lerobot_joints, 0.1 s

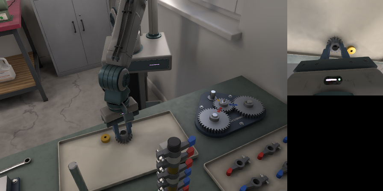R joints -20 47 -31 96 32 46 -53, 604 -15 31, 1 0 -100, 46 -89 1, 33. Torso joints 487. Camera 1106 62 584, -78 0 -62, 5 100 -6
{"j1.pos": -20.5, "j2.pos": 46.7, "j3.pos": -31.4, "j4.pos": 96.5, "j5.pos": 31.7, "j6.pos": 45.6, "j7.pos": -53.1, "grip.pos": 30, "t1.pos": 486.8}

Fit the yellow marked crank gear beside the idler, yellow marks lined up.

{"j1.pos": -20.7, "j2.pos": 46.2, "j3.pos": -31.7, "j4.pos": 96.5, "j5.pos": 31.4, "j6.pos": 46.1, "j7.pos": -52.9, "grip.pos": 21, "t1.pos": 486.8}
